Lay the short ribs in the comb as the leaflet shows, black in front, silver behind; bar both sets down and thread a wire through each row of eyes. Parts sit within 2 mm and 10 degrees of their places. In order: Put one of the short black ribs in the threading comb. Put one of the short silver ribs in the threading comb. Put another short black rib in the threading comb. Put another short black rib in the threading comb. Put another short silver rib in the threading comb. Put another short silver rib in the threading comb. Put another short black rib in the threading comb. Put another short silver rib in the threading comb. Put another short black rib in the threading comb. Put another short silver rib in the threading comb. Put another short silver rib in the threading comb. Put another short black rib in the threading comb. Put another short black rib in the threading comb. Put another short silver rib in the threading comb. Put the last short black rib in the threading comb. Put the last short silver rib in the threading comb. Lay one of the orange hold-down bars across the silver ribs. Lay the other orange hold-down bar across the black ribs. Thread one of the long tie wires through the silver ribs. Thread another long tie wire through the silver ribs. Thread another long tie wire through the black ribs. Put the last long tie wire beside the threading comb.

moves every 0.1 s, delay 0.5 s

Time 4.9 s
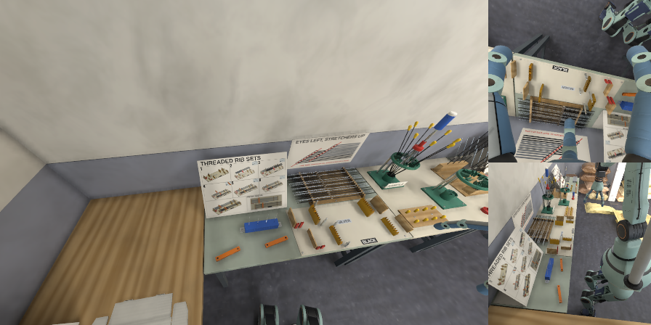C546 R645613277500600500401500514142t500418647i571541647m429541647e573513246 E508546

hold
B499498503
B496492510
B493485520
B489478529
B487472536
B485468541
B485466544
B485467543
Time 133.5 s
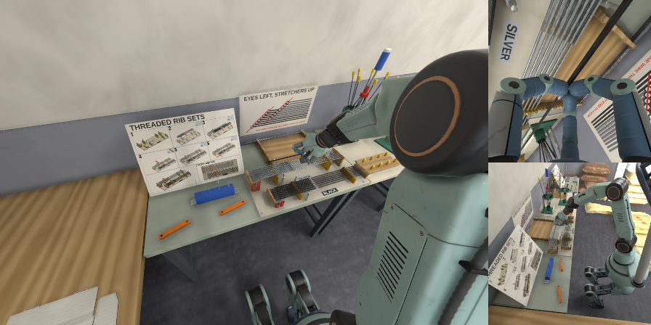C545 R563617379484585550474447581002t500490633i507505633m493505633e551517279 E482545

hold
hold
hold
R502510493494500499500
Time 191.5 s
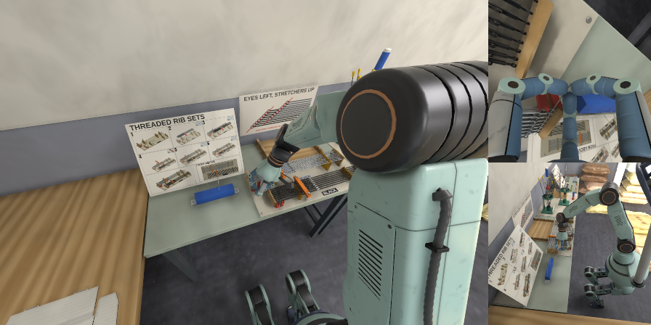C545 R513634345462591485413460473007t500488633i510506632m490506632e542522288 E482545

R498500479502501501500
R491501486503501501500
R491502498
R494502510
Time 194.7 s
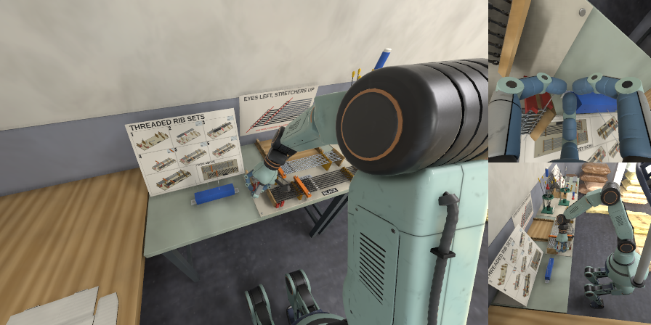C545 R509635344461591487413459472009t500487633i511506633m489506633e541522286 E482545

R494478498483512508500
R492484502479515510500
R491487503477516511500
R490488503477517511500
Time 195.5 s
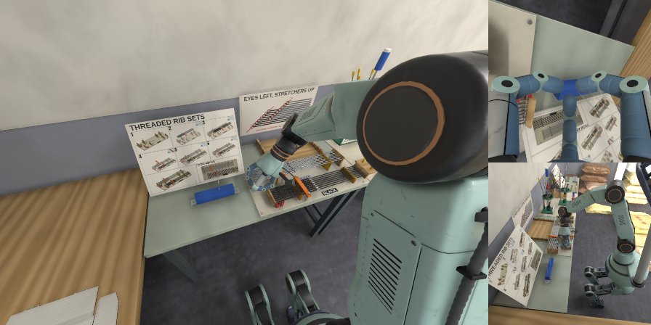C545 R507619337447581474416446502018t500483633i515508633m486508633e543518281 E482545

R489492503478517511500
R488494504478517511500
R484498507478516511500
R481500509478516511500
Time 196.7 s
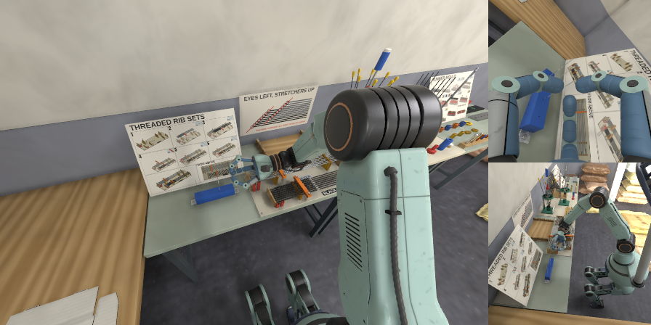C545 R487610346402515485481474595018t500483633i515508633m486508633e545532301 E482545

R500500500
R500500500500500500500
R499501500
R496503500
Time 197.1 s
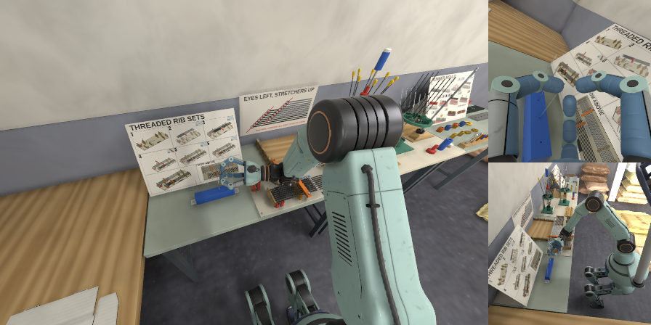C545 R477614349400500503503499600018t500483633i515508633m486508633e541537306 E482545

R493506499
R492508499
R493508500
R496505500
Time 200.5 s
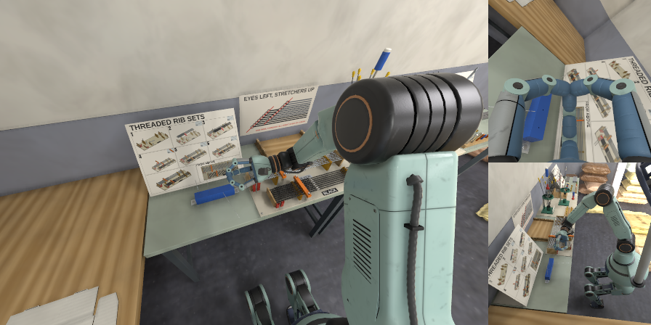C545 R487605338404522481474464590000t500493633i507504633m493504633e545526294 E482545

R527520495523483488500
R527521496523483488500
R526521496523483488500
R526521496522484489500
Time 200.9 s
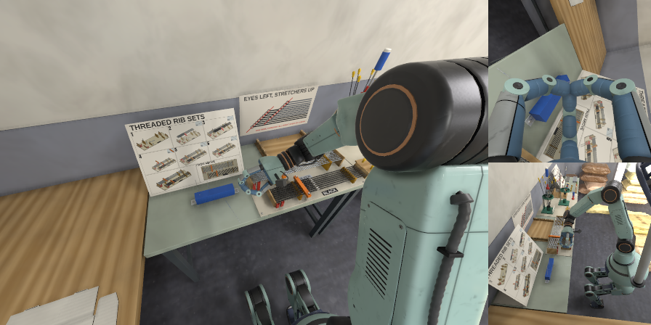C545 R498607329415545471448443564000t500493633i507504633m493504633e546520285 E482545

R526521495522484489500
R525522495523484488500
R516523496522485489500
R507523497519487490500
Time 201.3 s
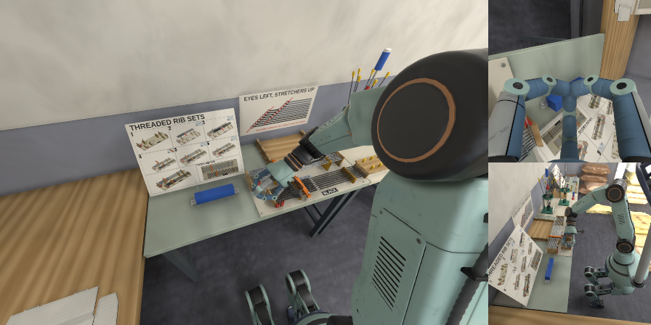C545 R511616326432568471427438527000t500493633i507504633m493504633e546517280 E482545

R502514499511492494500
R501505500
R500501500501500499500
hold
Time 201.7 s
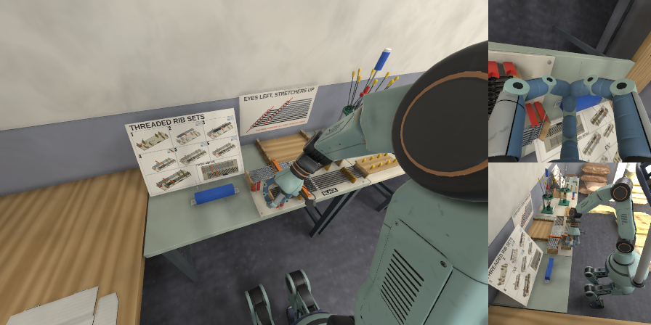C545 R522626325450585483415448489000t500493633i507504633m493504633e546514273 E482545

hold
R501500501499501500500
R501501503498502500500
R499501507496502499500
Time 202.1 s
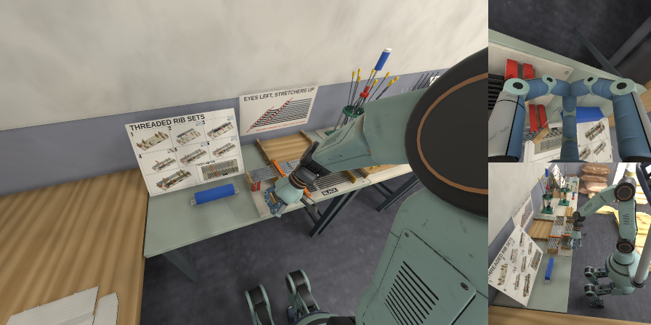C545 R525633325459591493414459469000t500493633i507504633m493504633e545513269 E482545

R497500511494501498500
R496500511494500498500
R497501510495500498500
R497500509
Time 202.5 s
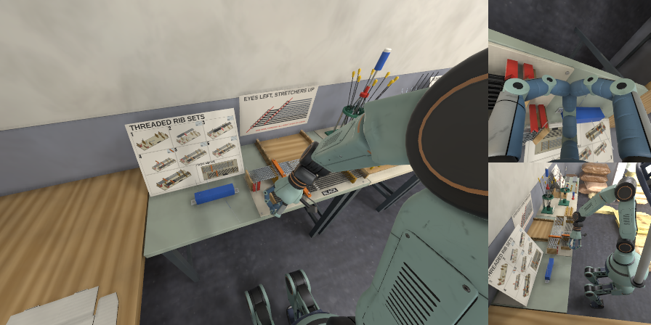C545 R525633325460591493414460470000t500493633i507504633m493504633e545513269 E482545

R497500509
R496500510
R496500510
R497500510
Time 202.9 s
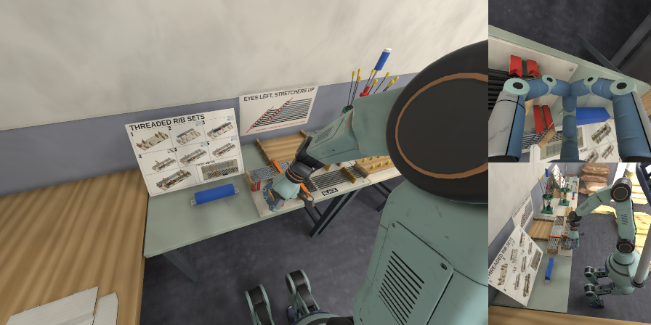C545 R524633328462592487412460474000t500493633i507504633m493504633e545515275 E482545

R497500510
hold
hold
R500500500
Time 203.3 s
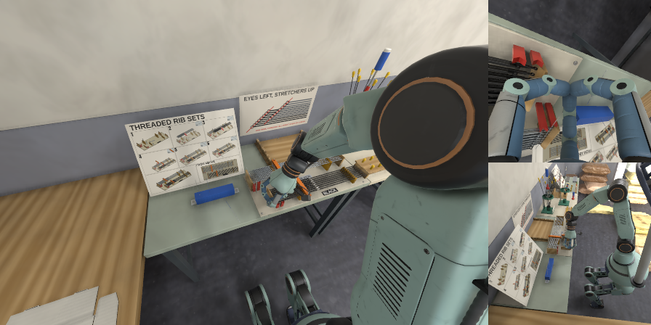C545 R523633332463592485412460475000t500493633i507504633m493504633e545517279 E482545

hold
R500500501
R500500503
R499500504
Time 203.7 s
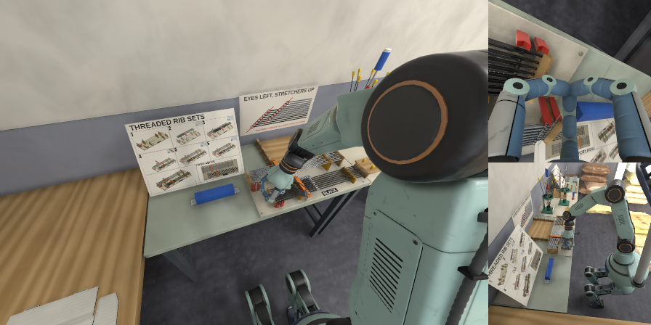C545 R521633336463592485412460475000t500493633i507504633m493504633e544518281 E482545

R498500505
R498500505
R498500505
R498500506
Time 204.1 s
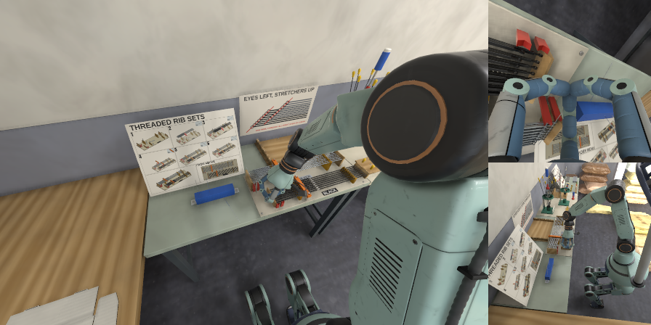C545 R521633336463592485412460475000t500493633i507504633m493504633e544518281 E482545

R498500506
R498500505
R499500505
R499500506
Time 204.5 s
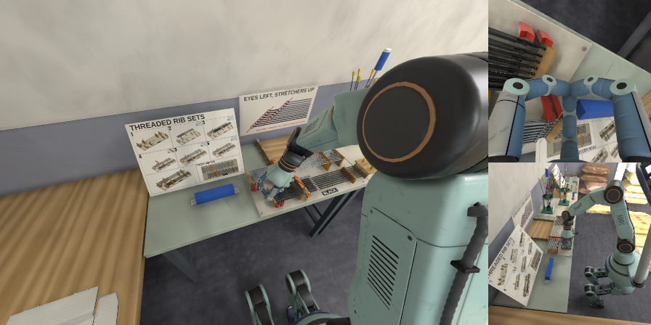C545 R521633339463592485412460475000t500493633i507504633m493504633e544519282 E482545

R498500506
R498500505
R498500505
R499500505
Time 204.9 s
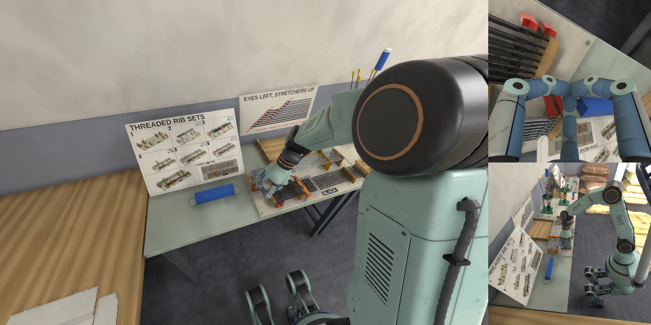C545 R520633341463592485412460475000t500493633i507504633m493504633e544520284 E482545

R499501505
R499500504
R499500502
hold
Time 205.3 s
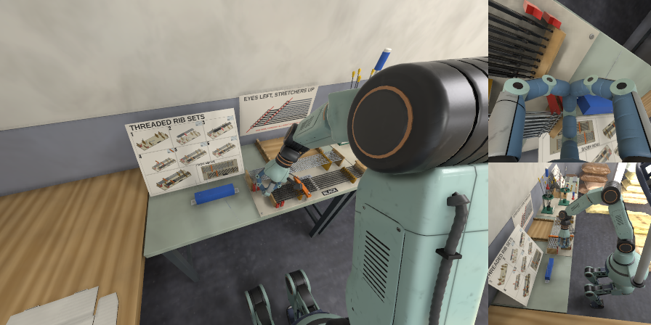C545 R519633343463592485412460475000t500493633i507504633m493504633e544521286 E482545

hold
hold
Rt500502498i497498498
Rt500499499i500499499m501500499
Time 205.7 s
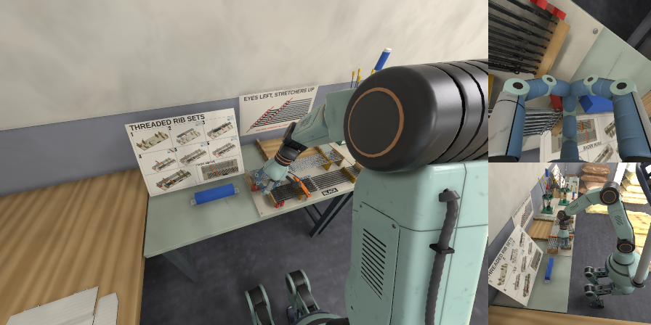C545 R519633345463592485412460475000t500493633i507504633m493504633e544522287 E482545

Rt500496499i503501499m497502499
Rt500495500i504502500m496502500
hold
Rm498501500
R501500495
R502500486
R499500482501499501500
R492500484503498501500
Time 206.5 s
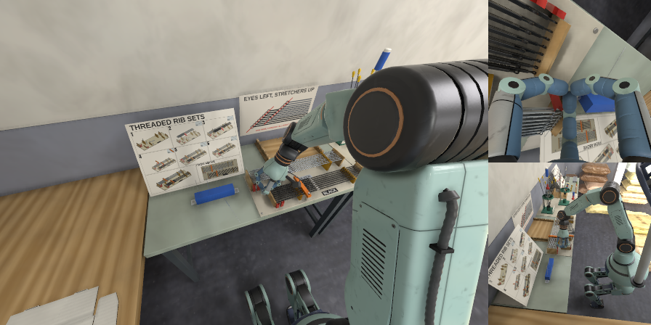C545 R519633345463592485412460475006t500489633i509505632m490505633e544522287 E482545

R489501493503499501500
R491501504
R494501512
R495501515
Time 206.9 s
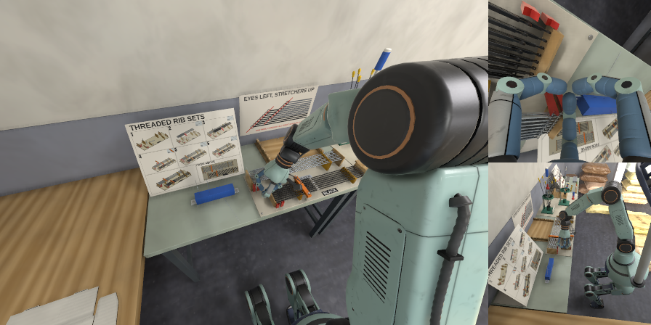C545 R519633341463592485412460475009t500487633i511506633m489506632e544521285 E482545

R496501512
R497500509
R499500505
hold
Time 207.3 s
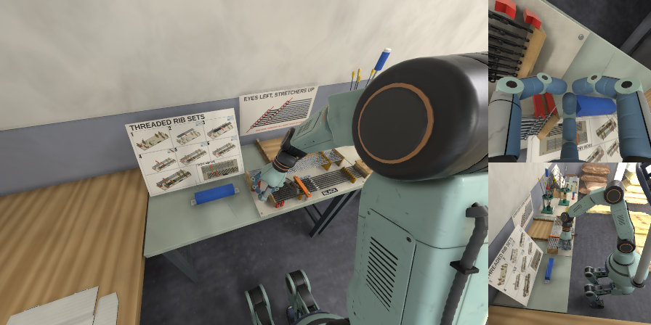C545 R515634340462592488413460472009t500487633i511506633m489506632e543519282 E482545

hold
R503488490t500496500i504502500m496503500
R504477481501499499500
R497477475502496496500
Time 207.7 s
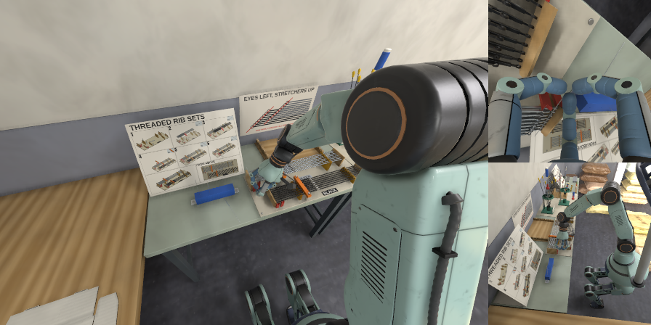C545 R514634345462592487413460472009t500487633i511506633m489506632e542521286 E482545

R485486472503493491500
R472500471505491486500
R464512469507488483500
R461518469508487482500
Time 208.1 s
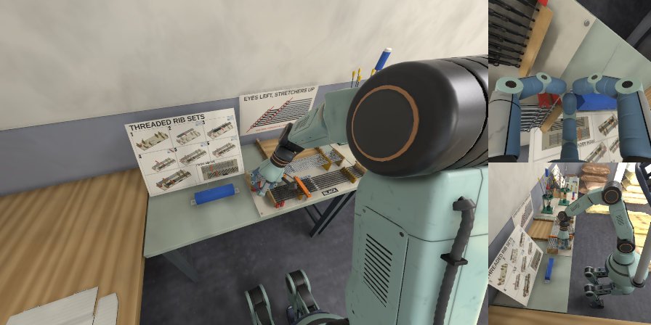C545 R515631342462592488413460472012t500486633i512507633m488507632e543520284 E482545

R462520471509488483500
R474524479507492489500
R487527490503496495500
R496518497
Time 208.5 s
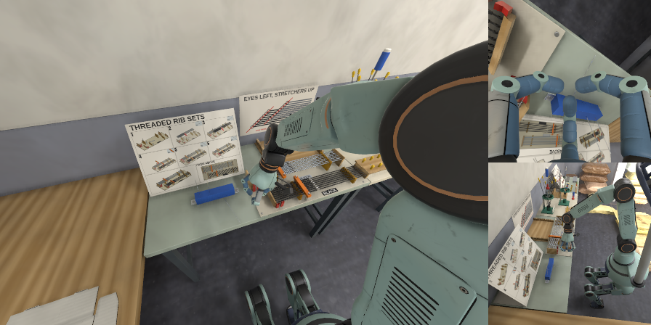C545 R507627331478597491411476461017t500484633i514508633m485509632e542514272 E482545

hold
hold
R501500500501500500500
hold
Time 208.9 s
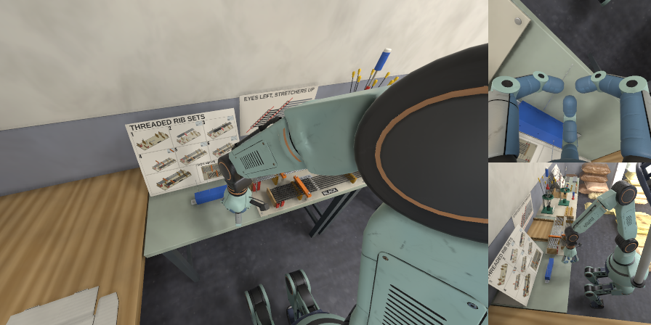C545 R494637321500600500416499446017t500484633i514508633m485509632e536515271 E482545

R500500500500500500500
R500501500
R501506500
R502511500
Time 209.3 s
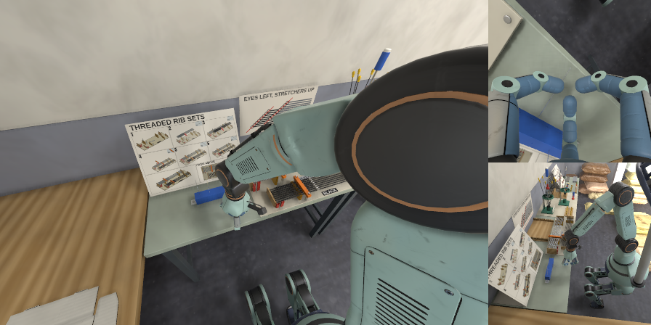C545 R494640320500600500416500446017t500484633i514508633m485509632e533517274 E482545

R502514500
R501513500
R501508500
hold
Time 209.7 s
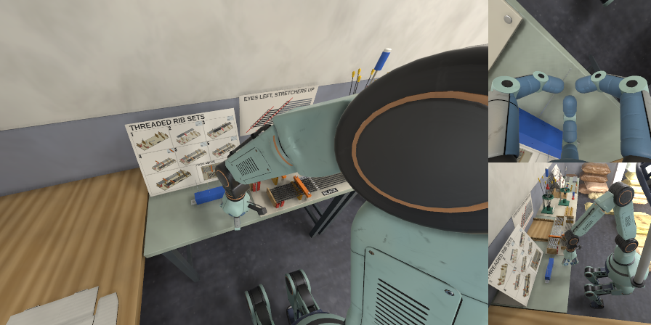C545 R494641320500600500416500446017t500484633i514508633m485509632e533517274 E482545

R500500500
hold
hold
R500502500
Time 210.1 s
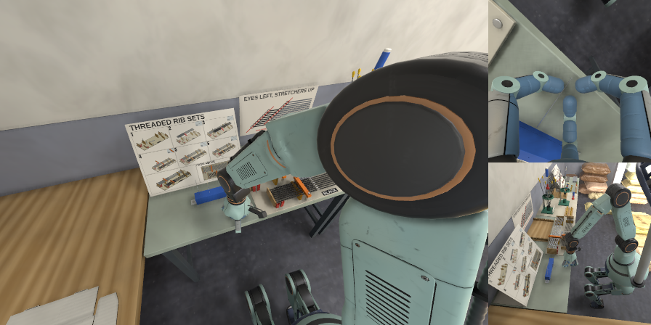C545 R494646320500600500416500446017t500484633i514508633m485509632e531518276 E482545

R500504500
R500505500
R500505500
hold
R500500500
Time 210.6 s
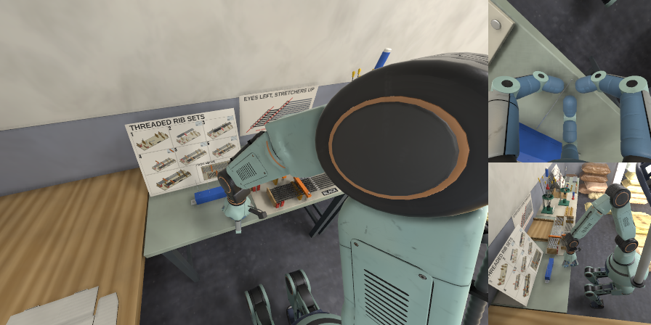C545 R494646320500600500416500446017t500484633i514508633m485509632e531518277 E482545

Rt500499500
R500500500
hold
hold
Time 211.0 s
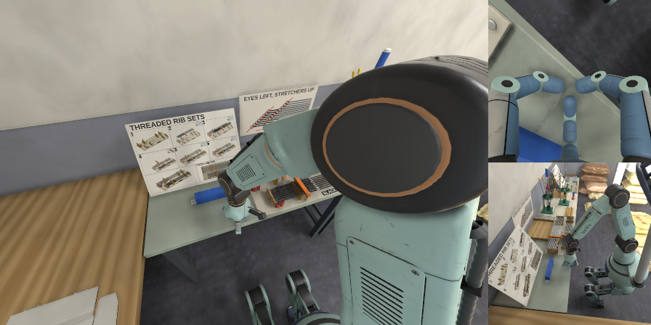C545 R494648320500600500416500446017t500484632i514508632m485509632e530519278 E482545

hold
Rt500505500i496498500m504497500
hold
Rt500505500i496498500
Rt500504500i496498500m504498500
Rt500504500i496498500m504498500
Rt500504500i496497500m504498500
Rt500504500i496497500m504498500
Rt500505500i496497500m504498500
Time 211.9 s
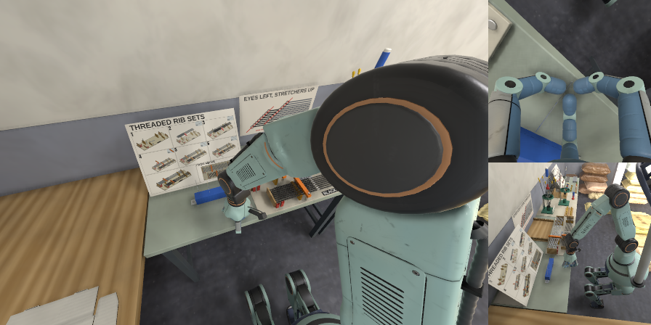C545 R494648320500600500416500446011t500487632i511507633m488507632e530519278 E482545

R500501500t500501499i498499499m501499499
Rt500503497i496497496m504498496
Rt500505496i494496495m506496495
Rt500505497
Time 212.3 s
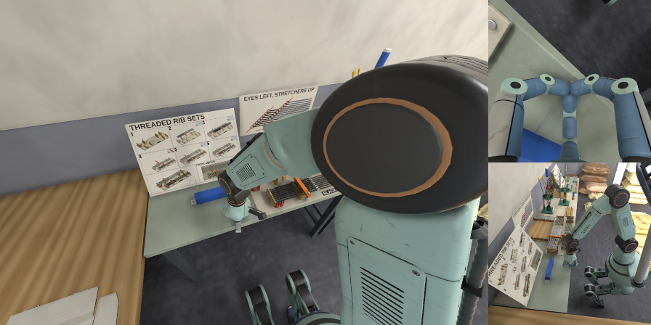C545 R494648320500600500416500446002t500491633i508504633m492505633e530519278 E482545

Rt500505498
hold
hold
R500498500m506496496
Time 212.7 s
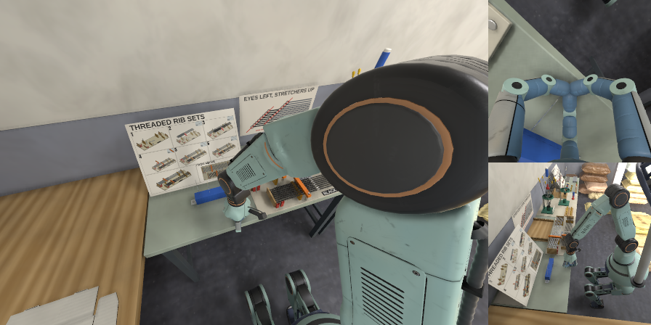C545 R494648320500600500416500446000t500492632i507504633m493504633e531519278 E482545

R500495500
R500493500
R500491500
R500487500
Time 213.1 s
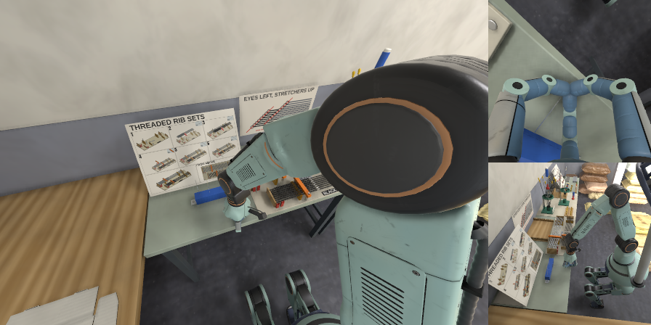C545 R494648320500600500416500446000t500493633i507504633m493504633e530519278 E482545

R500484500
R500489500
R500496500
hold
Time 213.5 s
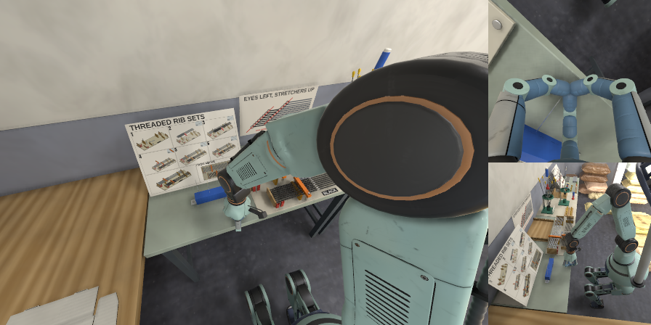C545 R495646320500600500416500446000t500493633i507504633m493504633e531518277 E482545

hold
R501488500
R506477501499501502500
R522479504497505508500
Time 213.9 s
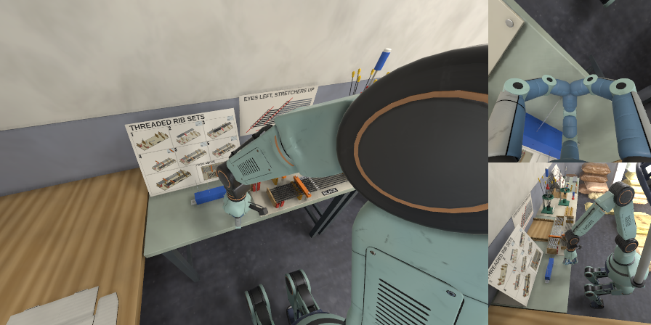C545 R495641320500600500416500446000t500493633i507504633m493504633e534516273 E482545

R539486507494509514500
R546490508493510516500
R547491508494510517500
R546492508496511517500
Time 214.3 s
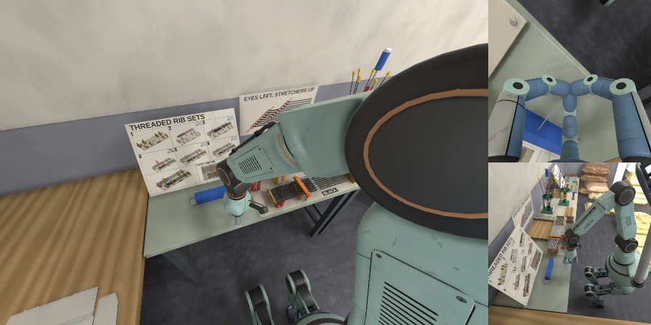C545 R495637320500600500416500446000t500493633i507504633m493504633e535516272 E482545

R542494507497510516500
R526505504498506510500
R510516501
R501514500
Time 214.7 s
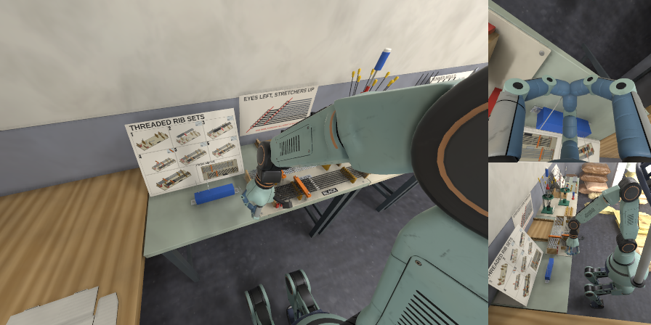C545 R511631322479598493412478458000t500493633i507504633m493504633e542512266 E482545

hold
hold
hold
R500500500501498500500
